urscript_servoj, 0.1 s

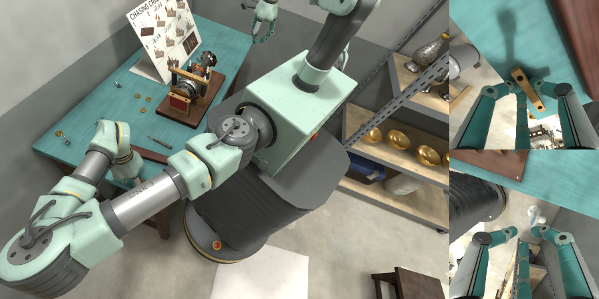R joints 131 65 -115 119 -108 115 -89, 382 -341 1031, 0 0 -100, 21 -98 0, 27, tips 0 -22 147, 18 11 147, -18 10 147. L joints 84 89 -103 139 -129 93 -42, 255 379 816, -6 -3 -100, 42 -91 0, 9, tips 0 18 147, 6 -8 143, -5 -8 143. Torso joints 308. Base. Camera -83 478 1522, 27 -50 -83, -71 -68 18
servoj([2.2946, 1.1391, -2.0095, 2.0779, -1.8764, 1.9990, -1.5615]) # right
rq_move(207) # right
set_thumb([0.000, -0.022, 0.147]) # right
set_index([0.018, 0.011, 0.147]) # right
set_middle([-0.018, 0.010, 0.147]) # right
servoj([1.4600, 1.5447, -1.8017, 2.4236, -2.2544, 1.6273, -0.7247]) # left
rq_move(238) # left
set_thumb([0.000, 0.018, 0.147]) # left
set_index([0.006, -0.008, 0.143]) # left
set_middle([-0.005, -0.008, 0.143]) # left
set_torso([0.308])
set_base([0.000, 0.000, 0.0000])

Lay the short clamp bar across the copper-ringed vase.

rq_move(242) # left
set_thumb([0.000, -0.008, 0.132]) # left
set_index([-0.011, 0.009, 0.129]) # left
set_middle([0.009, 0.009, 0.130]) # left
set_base([0.000, 0.000, 0.0002])
